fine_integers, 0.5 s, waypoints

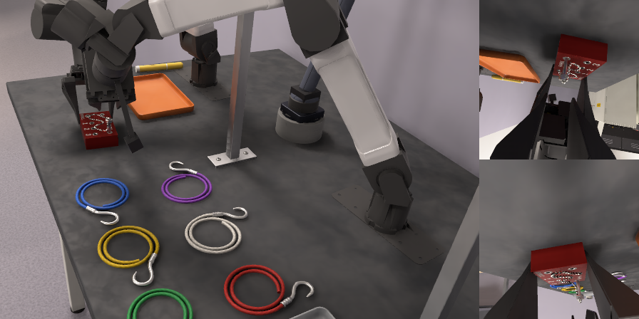R 371 -208 779, 13 56 -82, -98 21 -1, 60. L 371 -124 844, -17 -77 -62, 98 -22 0, 30. Camera 655 660 1274, -51 -67 -55, -83 56 9
37131,-20772,77889,-16450,20271,5123,5993,37106,-12394,84368,18858,15096,-9190,3000

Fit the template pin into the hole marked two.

37151,-20745,77896,-16467,20250,5126,5501,37359,-12527,84016,18802,14994,-9072,3000
